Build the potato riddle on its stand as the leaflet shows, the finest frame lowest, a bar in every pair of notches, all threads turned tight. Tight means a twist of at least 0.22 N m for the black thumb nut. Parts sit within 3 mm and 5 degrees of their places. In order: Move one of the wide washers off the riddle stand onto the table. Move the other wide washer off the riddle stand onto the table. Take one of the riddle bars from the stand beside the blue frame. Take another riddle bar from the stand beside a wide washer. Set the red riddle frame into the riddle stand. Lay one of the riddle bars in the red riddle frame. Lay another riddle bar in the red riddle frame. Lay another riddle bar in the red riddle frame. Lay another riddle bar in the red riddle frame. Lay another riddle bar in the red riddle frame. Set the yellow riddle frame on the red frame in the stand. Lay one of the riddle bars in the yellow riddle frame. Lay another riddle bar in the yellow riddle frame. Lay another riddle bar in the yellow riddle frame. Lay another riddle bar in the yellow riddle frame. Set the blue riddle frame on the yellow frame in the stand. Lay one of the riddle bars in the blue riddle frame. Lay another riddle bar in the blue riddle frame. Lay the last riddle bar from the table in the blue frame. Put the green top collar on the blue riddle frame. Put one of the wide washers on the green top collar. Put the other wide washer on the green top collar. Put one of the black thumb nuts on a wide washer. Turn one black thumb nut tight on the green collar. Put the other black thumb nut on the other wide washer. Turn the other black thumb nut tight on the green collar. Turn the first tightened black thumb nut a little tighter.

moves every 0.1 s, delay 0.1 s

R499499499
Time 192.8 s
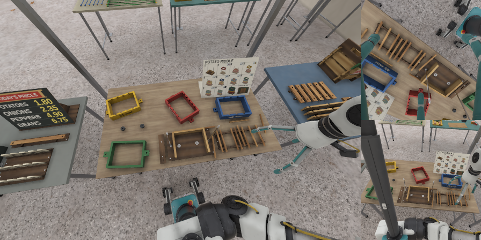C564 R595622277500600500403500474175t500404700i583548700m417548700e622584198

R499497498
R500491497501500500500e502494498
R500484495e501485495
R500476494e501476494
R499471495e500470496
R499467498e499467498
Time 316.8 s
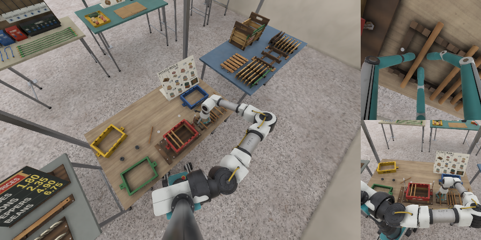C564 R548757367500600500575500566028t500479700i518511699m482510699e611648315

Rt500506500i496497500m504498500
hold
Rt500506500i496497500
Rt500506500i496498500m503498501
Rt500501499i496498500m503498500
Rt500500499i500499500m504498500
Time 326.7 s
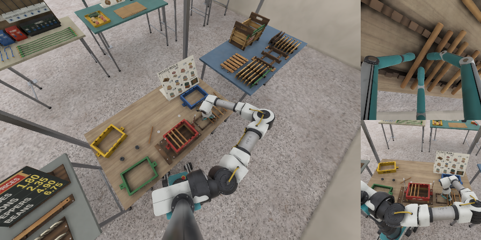C564 R563756381526594523571466561028t500479699i517510699m483511699e608646318

hold
Rt500504500i496497500m503498500
hold
Rt500504500i496498500
Rt500504500i496498500m503498500
Rt500504500i496498500
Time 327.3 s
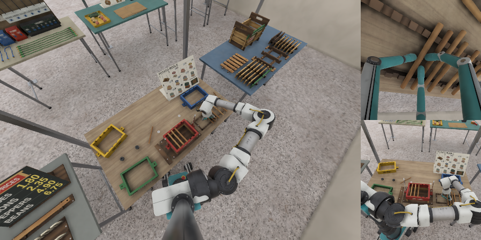C564 R563756381525594523571466561019t500484699i513508699m486509699e609646318

Rt500500501i496497500m503498500
Rt500499500i501500500m503498501
hold
Rm504497500
Rm505496500
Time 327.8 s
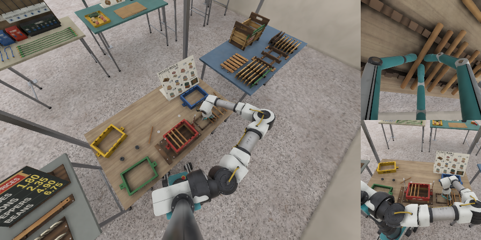C564 R563756381525594523571466561016t500484700i512507700m489507700e609646318

Rm505496500
Rt500503499i496498499m503498498
Rt500505498i495497498m503497497
Rt500506499
R498492498t500505499m502496499
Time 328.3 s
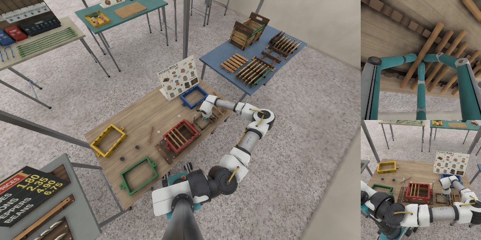C564 R563756381525594523571466561011t500484699i509506699m493506699e609646318

R496481497t500504499i499498500
R487470500499500500500
R473463506498500501500
R460461512498500502500e477483517
R453460516497500503500
